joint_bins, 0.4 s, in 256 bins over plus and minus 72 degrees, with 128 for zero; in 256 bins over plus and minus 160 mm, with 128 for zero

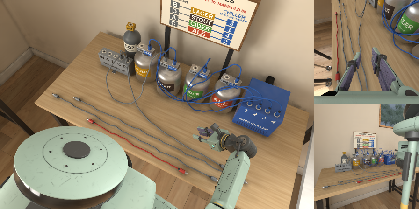R joints 106 100 -83 103 -31 83 -74, 570 -215 931, 20 73 -66, 95 -30 -4, 28. Torso joints 573. Base. Camera 65 -249 1950, 47 23 -85, 46 -89 1

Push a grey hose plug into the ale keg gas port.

126 137 124 112 102 141 103 60 128 128 128 128
